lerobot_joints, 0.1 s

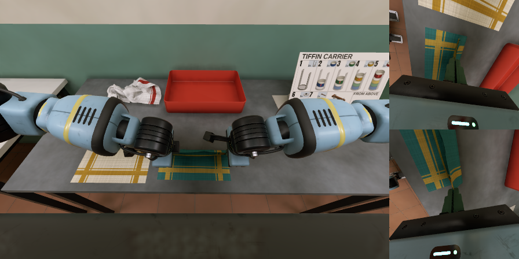R joints 106 36 -103 126 -122 81 6, 419 -121 102, 33 0 -94, 94 0 33, 2. L joints 108 29 -105 124 -122 81 10, 418 89 102, 34 1 -94, 94 -1 34, 2. Torso joints 454. Base. Head 0 52. Camera 160 0 562, 62 0 -79, 0 -100 0
{"right_j1.pos": 106.1, "right_j2.pos": 35.5, "right_j3.pos": -103.4, "right_j4.pos": 126.3, "right_j5.pos": -122.1, "right_j6.pos": 80.9, "right_j7.pos": 5.6, "right_grip.pos": 2, "left_j1.pos": 107.9, "left_j2.pos": 29.0, "left_j3.pos": -105.2, "left_j4.pos": 124.0, "left_j5.pos": -121.6, "left_j6.pos": 81.0, "left_j7.pos": 9.6, "left_grip.pos": 2, "t1.pos": 454.1, "forward.pos": 0.0, "left.pos": 0.0, "turn_left.pos": 0.0, "pan.pos": 0.0, "tilt.pos": 51.9}

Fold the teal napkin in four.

{"right_j1.pos": 103.5, "right_j2.pos": 35.1, "right_j3.pos": -106.7, "right_j4.pos": 130.1, "right_j5.pos": -132.4, "right_j6.pos": 82.5, "right_j7.pos": 11.8, "right_grip.pos": 0, "left_j1.pos": 105.6, "left_j2.pos": 28.1, "left_j3.pos": -108.6, "left_j4.pos": 127.3, "left_j5.pos": -131.3, "left_j6.pos": 83.0, "left_j7.pos": 15.8, "left_grip.pos": 0, "t1.pos": 454.1, "forward.pos": 0.0, "left.pos": 0.2, "turn_left.pos": 0.0, "pan.pos": 0.1, "tilt.pos": 51.9}
